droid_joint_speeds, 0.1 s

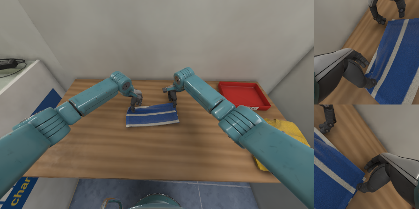R joints 61 3 -47 47 31 -69 21, 614 -89 32, -26 -4 -97, 95 17 -26, 52, tips 15 13 125, 21 80 125, 4 80 126. L joints 62 18 -63 65 47 -67 22, 581 116 32, -24 8 -97, -91 32 25, 52, tips 15 -13 124, 21 -80 126, 4 -81 125. Torso joints 329. Base. Head 0 50. Camera 138 0 580, 64 0 -77, 0 -100 0

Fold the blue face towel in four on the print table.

[-0.10, 0.16, 0.01, 0.42, 0.00, -0.09, 0.00, 0.46, 0.000, 0.000, 0.000, 0.000, 0.000, 0.000, 0.000, 0.000, 0.000, -0.19, 0.21, 0.03, 0.45, -0.46, 0.21, 0.55, 0.46, 0.000, 0.000, 0.000, 0.000, 0.000, 0.000, 0.000, 0.000, 0.000, 0.000, 0.000, 0.000, 0.00, 0.00, 0.00]
